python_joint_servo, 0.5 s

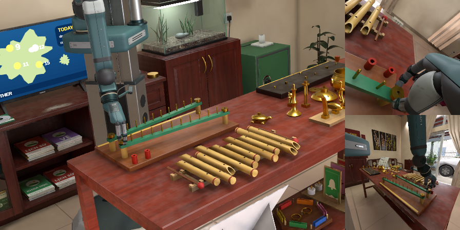R joints -34 60 110 -27 0, 487 309 871, 0 0 -100, 83 56 0, 9, tips 9 30 124, 21 63 125, 7 45 69. Torso joints 801. Base. Camera 1891 1069 1551, -87 -34 -36, -33 94 -10
arm.servo_j([-0.597, 1.047, 1.914, -0.464, 0.001])
arm.gripper.move(0.009)
arm.move_thumb(0.009, 0.030, 0.124)
arm.move_index(0.021, 0.063, 0.125)
arm.move_middle(0.007, 0.045, 0.069)
torso.move(0.801)
base.move(0.000, 0.000, 0.000)

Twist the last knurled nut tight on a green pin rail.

arm.gripper.move(0.017)
arm.move_thumb(0.017, 0.024, 0.124)
arm.move_index(0.014, 0.069, 0.125)
